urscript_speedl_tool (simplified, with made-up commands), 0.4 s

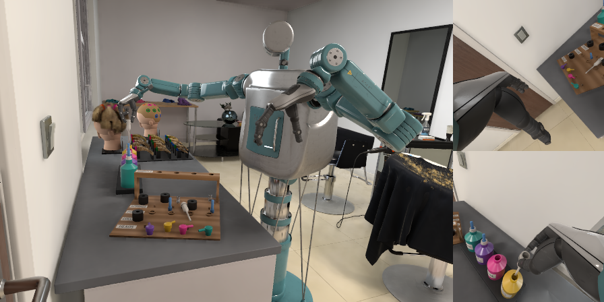R -458 220 1410, 22 92 -34, -82 -2 -58, 7, tips 16 32 124, 15 63 125, 6 44 63. L 139 138 723, 0 100 0, 93 0 36, 96, tips 15 12 123, 21 -106 124, 4 -106 125. Base. Camera 476, 1 24 97, 100 -6 0

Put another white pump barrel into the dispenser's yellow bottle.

right: speedl(in_tool([-0.035, -0.007, 0.089, 0.01, -0.04, 0.00]), a=5)
right: rq_move(255)
right: set_thumb([0.000, 0.000, 0.000])
right: set_index([0.000, 0.000, 0.000])
right: set_middle([0.000, 0.000, 0.000])
left: speedl(in_tool([0.000, 0.000, 0.000, 0.00, 0.00, 0.00]), a=5)
left: rq_move(0)
left: set_thumb([0.000, 0.000, 0.000])
left: set_index([0.000, 0.000, 0.000])
left: set_middle([0.000, 0.000, 0.000])
set_base([0.000, 0.000, 0.000])
